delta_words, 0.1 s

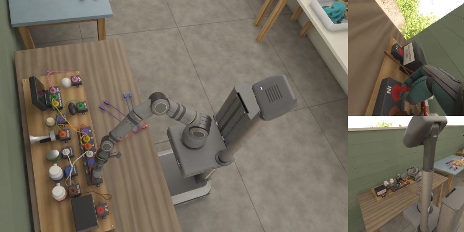R -142 1492 419, -22 97 -4, -20 -8 -98, 1, tips 8 29 104, 14 49 106, 5 37 52. Base. Camera 1556, 15 87 47, 98 -17 0

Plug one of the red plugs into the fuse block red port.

R right 3 down 11 away 1 tipright 1 close 1t509529485i506469482m500500500 B500500500
